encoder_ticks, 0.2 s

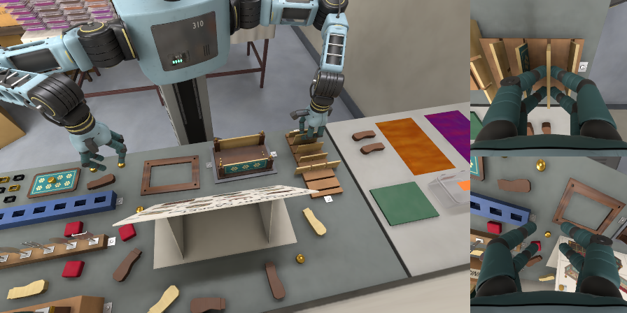R joints 95 98 -85 137 97 -97 -50, 314 -339 181, 0 0 -100, 0 100 0, 33, tips 19 -25 131, 19 25 131, -19 25 131, -19 -25 131. L joints 91 65 -104 108 -94 77 -154, 446 290 67, 0 0 -100, -95 30 0, 0, tips 18 7 130, 19 -7 131, -19 -7 131, -19 7 131. Torso joints 672. Base. Camera 786 -194 691, -50 27 -82, 47 88 -1
3123,3158,1083,3609,3147,947,1477,33,19,-25,131,19,25,131,-19,25,131,-19,-25,131,3087,2792,861,3282,983,2927,295,0,18,7,130,19,-7,131,-19,-7,131,-19,7,131,672,0,0,2048

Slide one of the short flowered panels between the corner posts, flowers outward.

3121,3158,1080,3610,3143,951,1477,33,19,-25,131,19,25,131,-19,24,131,-19,-24,131,3103,2796,869,3287,996,2947,293,0,18,-20,112,19,31,99,-19,32,98,-19,-31,99,674,0,0,2048
